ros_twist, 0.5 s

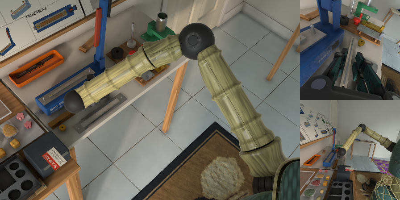R 812 -353 32, 3 -81 -58, -100 -3 0, 25. Base. Camera 307 359 1172, 22 -55 -81, -86 -50 10

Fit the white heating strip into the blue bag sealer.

twist: {linear: {x: 0.002, y: -0.040, z: -0.002}, angular: {x: 0.67, y: 0.02, z: 0.00}}
gripper: {position: 0.025}
cmd_vel: {linear: {x: 0.000, y: 0.000}, angular: {z: 0.000}}
